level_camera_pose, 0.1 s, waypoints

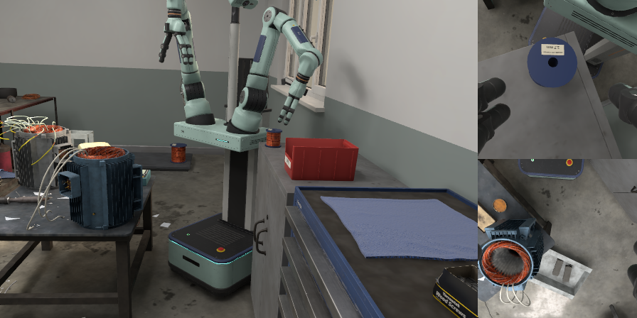R -289 34 1828, 0 100 0, 76 0 -65, 152, tips 0 -92 177, 15 90 178, -15 90 178. L 233 266 1839, -29 92 26, 23 -20 95, 107, tips 0 65 177, 15 -64 178, -15 -64 178. Camera 1326, 1 26 97, 100 -4 0
R428509707500600500576500435152t500500500i500500500m500500500 L558567710471592526523480595107t500500500i500500500m500500500

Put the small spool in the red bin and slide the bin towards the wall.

L554575713470590531536480591108i500499499m500499499
